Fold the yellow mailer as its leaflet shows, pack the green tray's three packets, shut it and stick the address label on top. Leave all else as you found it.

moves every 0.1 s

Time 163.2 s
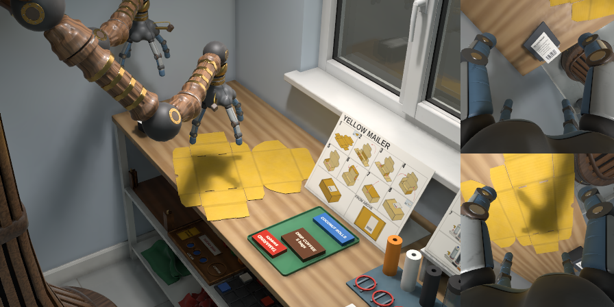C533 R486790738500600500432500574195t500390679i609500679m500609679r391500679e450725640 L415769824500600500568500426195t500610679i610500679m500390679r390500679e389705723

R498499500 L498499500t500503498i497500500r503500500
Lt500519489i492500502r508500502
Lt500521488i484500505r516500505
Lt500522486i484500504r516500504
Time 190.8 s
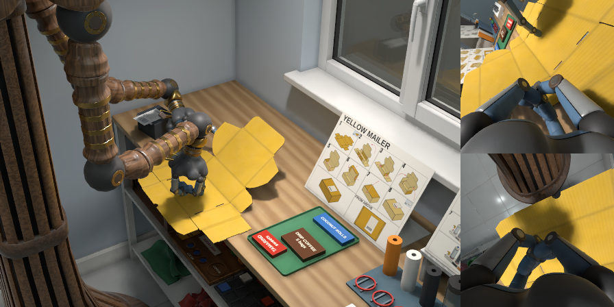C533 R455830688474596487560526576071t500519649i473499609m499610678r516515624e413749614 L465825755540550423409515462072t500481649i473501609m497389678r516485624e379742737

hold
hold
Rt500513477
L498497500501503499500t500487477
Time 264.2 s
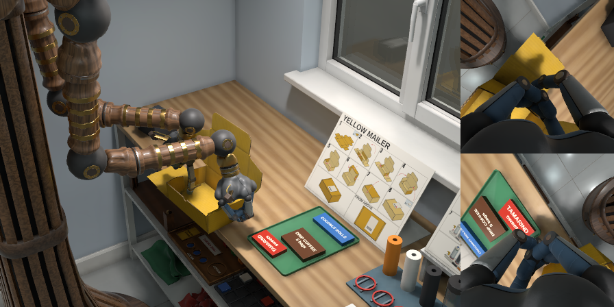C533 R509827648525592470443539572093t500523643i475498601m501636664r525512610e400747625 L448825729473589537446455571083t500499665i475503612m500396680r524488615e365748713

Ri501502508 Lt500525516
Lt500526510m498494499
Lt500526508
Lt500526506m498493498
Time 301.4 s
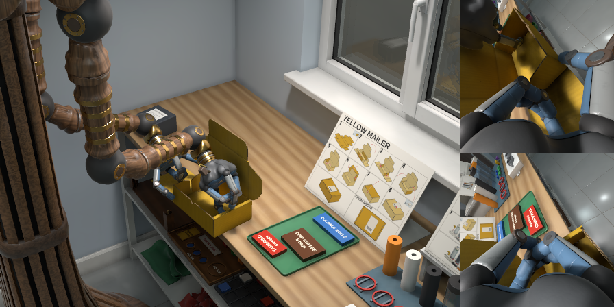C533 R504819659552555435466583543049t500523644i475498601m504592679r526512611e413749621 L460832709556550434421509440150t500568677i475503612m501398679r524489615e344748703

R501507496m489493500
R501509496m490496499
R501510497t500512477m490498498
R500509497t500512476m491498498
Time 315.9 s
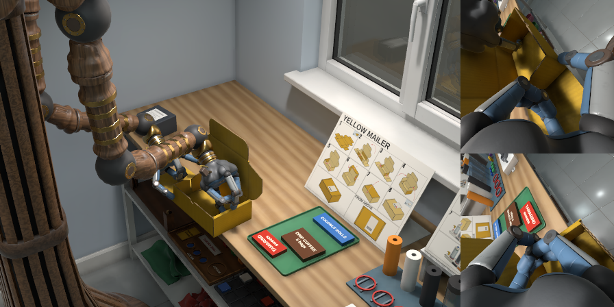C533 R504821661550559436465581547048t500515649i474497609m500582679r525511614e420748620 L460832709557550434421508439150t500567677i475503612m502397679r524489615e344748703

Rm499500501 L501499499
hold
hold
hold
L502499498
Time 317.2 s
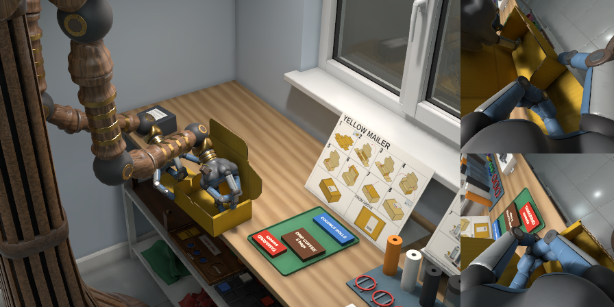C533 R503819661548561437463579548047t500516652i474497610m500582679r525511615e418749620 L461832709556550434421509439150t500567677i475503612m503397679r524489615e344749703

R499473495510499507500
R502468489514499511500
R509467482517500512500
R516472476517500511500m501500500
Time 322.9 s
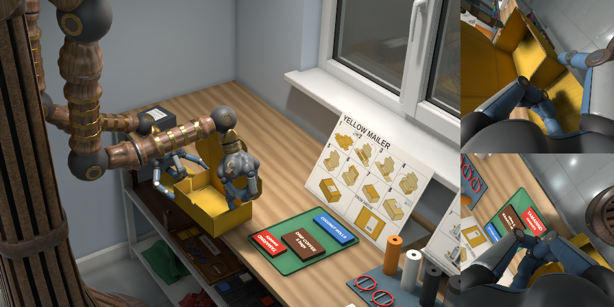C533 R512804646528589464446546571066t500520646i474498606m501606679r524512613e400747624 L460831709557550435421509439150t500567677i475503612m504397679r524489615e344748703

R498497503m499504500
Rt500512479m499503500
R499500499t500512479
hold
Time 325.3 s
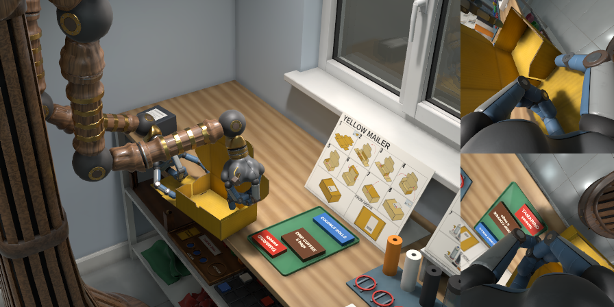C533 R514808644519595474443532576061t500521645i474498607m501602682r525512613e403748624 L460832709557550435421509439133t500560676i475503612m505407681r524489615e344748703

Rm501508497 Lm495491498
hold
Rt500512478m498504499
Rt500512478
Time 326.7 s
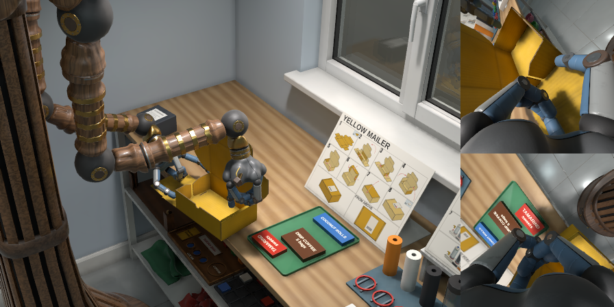C533 R514808645518595475443531576069t500521645i474498607m500610679r525512613e405748623 L460832709557550435421509439142t500560676i475503612m500398679r524489615e344748703

hold
R499499500 L499499500
hold
R501499499500499500500
R506500497500497500500
R511500496500495499500
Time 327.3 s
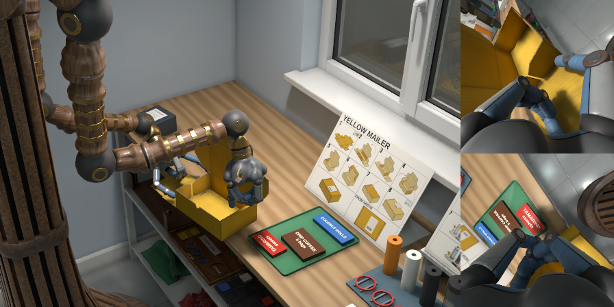C533 R515808645519595476441531575069t500521644i474498607m500610679r525512613e406748623 L460832709557550435421509439142t500560676i475503612m500398679r524489615e344748703

R513500495500494499500
R512499495500495500500
R506499497t500512478
Rt500512478
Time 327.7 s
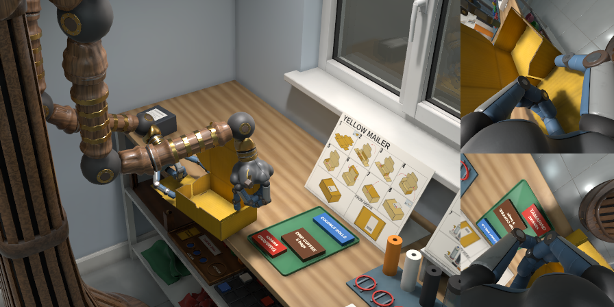C533 R520808643521595477436531571069t500521645i474498606m500610679r525512613e409748621 L460832709557550435421509439142t500560676i475503612m500398679r524489615e344748703

hold
hold
hold
R499504499
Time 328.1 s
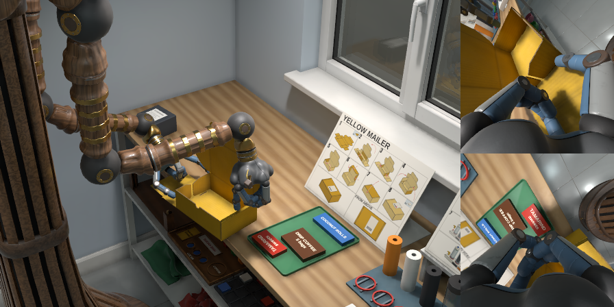C533 R520808643521595477436531571069t500521645i474498606m500610679r524512613e409748621 L460832709557550435421509439142t500560676i475503612m500398679r524489615e344748703

R500508499
R499508500
R498508501t500512478
R497510502m499501499
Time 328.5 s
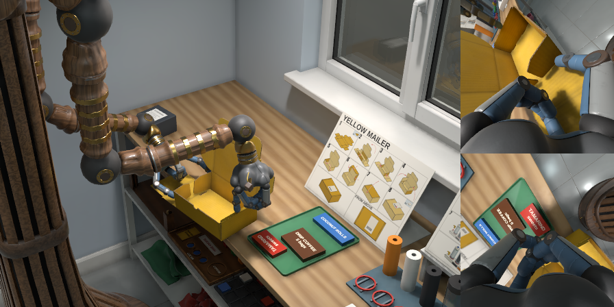C533 R520810643520596478436529571067t500521645i474498606m500608680r525512613e409748621 L460832709557550435421509439142t500560676i475503612m500398679r524489615e344748703

R497512502t500512478m499503498
Rt500512478m498507497
R499510500m498510497
Rm497508498
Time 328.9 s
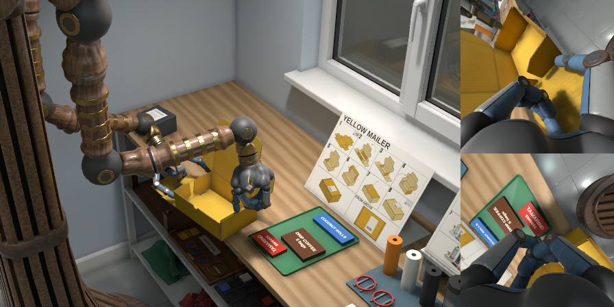C533 R520811644518597481435526572065t500521644i474498606m501606679r525512613e410748620 L460832709557550435421509439142t500560676i475503612m500398679r524489615e344748703

R498508500495500496500m496506499
Rm496505499
R497508501m496504499
R497511501
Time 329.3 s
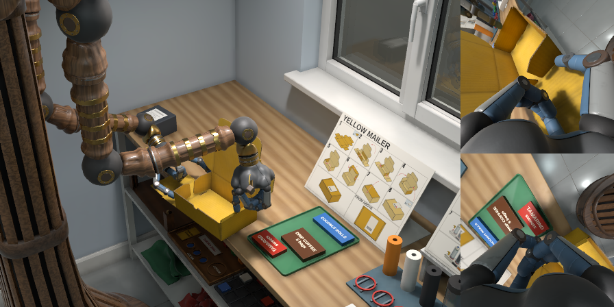C533 R520811644517597481434525571064t500521644i474498606m500605680r525512613e410748620 L460832709557550435421509439142t500560676i475503612m500398679r524489615e344748703

R497514502
R497516502m497504500
R497517501m497503500
R497517501
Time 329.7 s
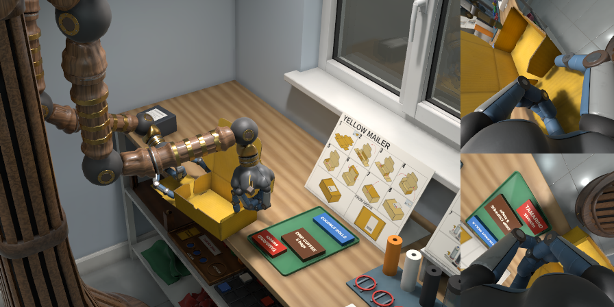C533 R519812644516597484434523571061t500521645i474498606m500601680r525512613e411748620 L459832709557550435421510439142t500560676i475503612m500398679r524489615e344748703

hold
Rm497507498
Rt500512478m497508498
Rt500512478m497509498
R497517500t500512478m496507499
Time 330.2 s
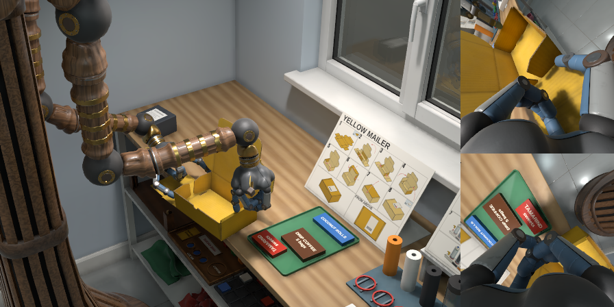C533 R519813645515598484434522571060t500521645i474498606m500601680r525512613e411748620 L460832709557550435421509439142t500560676i475503612m500398679r524489615e344748703

R497520501m496506499
R497522501t500512478m496505500
R497523500m495503500
Rt500512478m495501501
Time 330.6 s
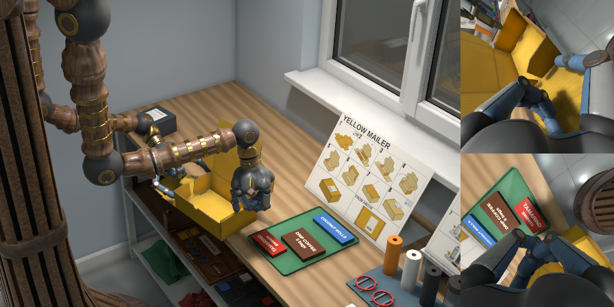C533 R519813645514598487433519571056t500521645i474498606m500597679r525512613e412748620 L459832709557550435421510439142t500560676i475503612m500398679r524489615e344748703

R498522499t500512478m495500502
Rm495497502
Rm495494503
Rt500512478 Lt500490501m500494499
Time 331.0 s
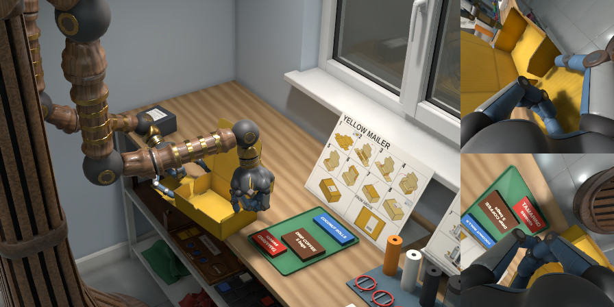C533 R518814646513598487433519571053t500521645i474498606m500594679r525512613e412748620 L459832709557550435421510439142t500560676i475503612m500398679r524489615e344748703

Rt500512478m495494504 Lt500496506m500485494
Rt500512478m496494503 Lt500495506m500485494
Lt500486500m500487495
Rt500512478 Lt500472489
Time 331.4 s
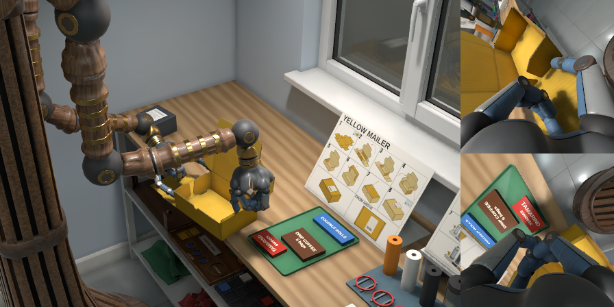C533 R518814646513598487433519571051t500521645i474498606m500592679r525512613e411748620 L459832709557550435421510439145t500547680i475503612m500382673r524489615e344748703

Rm496494504 Lt500472488m500495498
Rt500512478 Lt500474485m500495498
Rt500512478 Lt500479488m500495498
Rm497494503 Lt500481489
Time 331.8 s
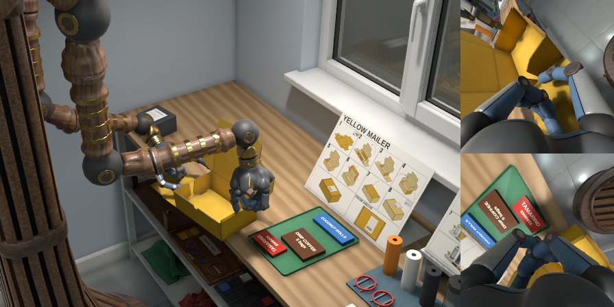C533 R518814646514598487433519571051t500521644i474498606m500592679r525512612e411748620 L459832709557550435421510439117t500513663i475503612m500376671r524489615e344748703

Rt500512478 Lt500484491
Rm497494504 Lt500485491
Rt500512478m497494504 Lt500486491
Rt500512478 Lt500487491
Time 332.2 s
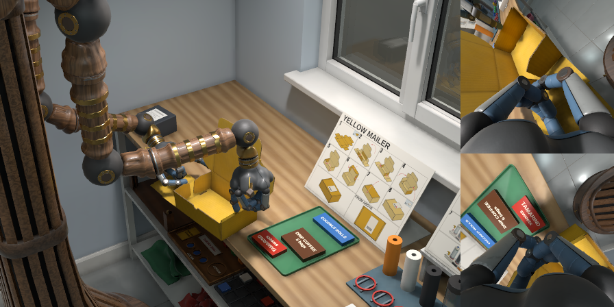C533 R518814646514598487433519572051t500521645i474498606m500592678r525512612e411748620 L459832709557550435421510439099t500494652i475503612m500375671r524489615e344748703

Lt500488490
Rt500512478 Lt500488490
L502501499t500487488
Rt500512478 L503501499t500487487
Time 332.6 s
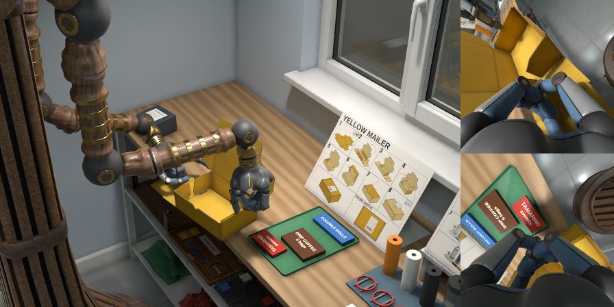C533 R518814646514598487433519572051t500521645i474498606m500592678r525512613e411748620 L460832709557550435421510439089t500484646i474503611m500375671r525488614e344748703

Rt500512478 Lt500487485
Lt500488484
Rt500512478 Lt500488483r501505499
Lt500488482
R501519495t500512478m496494504 L498497504t500488482
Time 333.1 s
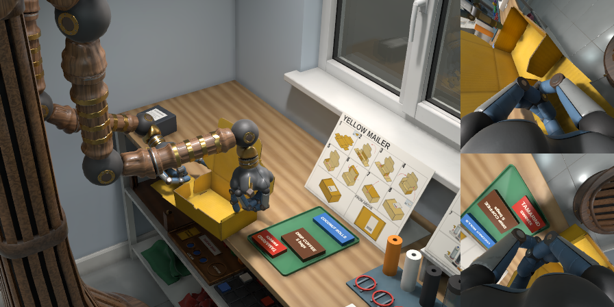C533 R518814646514598487433519572051t500521645i474498606m500592678r525512612e411748620 L460832709557550435421510439087t500482646i475501610m500375671r524487614e344748703

R501518495t500512478 L493492512t500487481
L484487518504502501500
R501517495t500512478 L474485521513506501500
L468486518521509502500
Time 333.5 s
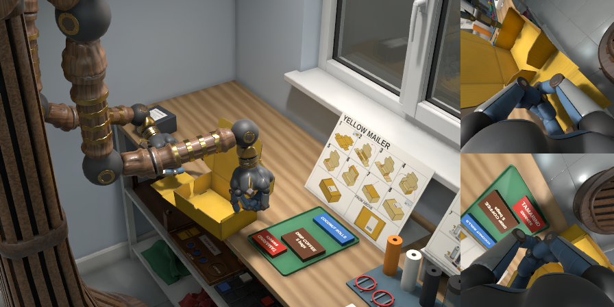C533 R518814646514598486433519572051t500522645i474498606m500592679r525512612e411748620 L452827717554556437419514443086t500481647i474501610m500375671r524487614e340748700

R501516495t500512478 L466490512527512503500t500488480
R502515495t500512478 L468491509530514503500
R502515495 L471490509531516502500t500487480
R502515495t500512478m496494503 L478489509529520502500
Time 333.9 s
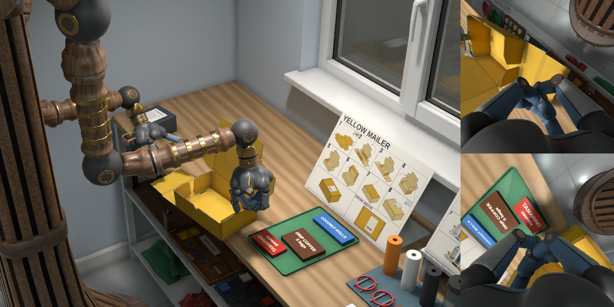C533 R518813646514598485433521572052t500522644i474498606m500593679r525512612e411748620 L437823723541581458410531470086t500481646i474501610m500375671r524487614e328744691

R501514496 L486489507526523503500
R501513496t500512478m497494503 L497489504522526504500
Rt500512478m498494503 L508489501519529505500t500488479
R502512497m499494503 L518489498516531505500
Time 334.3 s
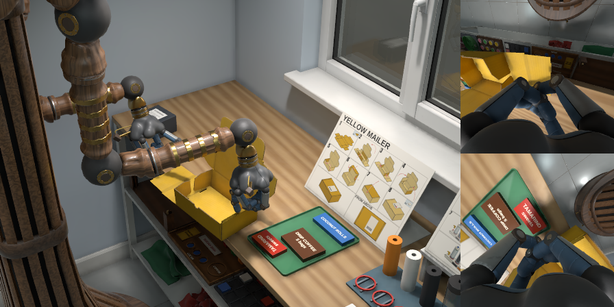C533 R518813645515598484434522572050t500522644i474498606m499592679r525512612e411748620 L434819725524594475406529517085t500480646i474501610m500375671r524487614e325745695

R502512497t500512478m500494503 L524488496515532505500t500487479
R501511497m501496503 L529487491515531505500t500487480
R499508499t500512478m501504501 L536487484514529505500
R498505499t500512478m501516498 L539491474511523504500t500488479
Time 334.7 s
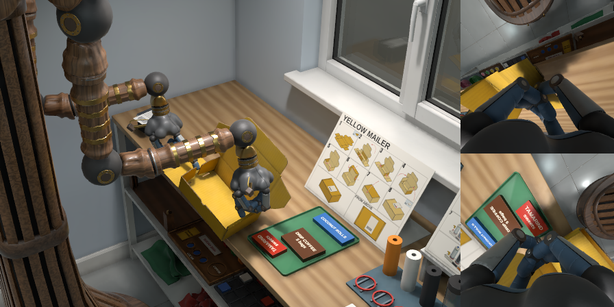C533 R519815645518596480435527571041t500521645i474498605m500582682r525512612e410748620 L446813722508599489424513563086t500481647i474501609m500375671r524487614e339748706

R499501499m501516497 L540497464507514502500
R499497499t500512478m500515497 L539504458503507501500t500488479
Rm499508499 L538509457t500487480
R499498499t500512478m499504500 L534518461
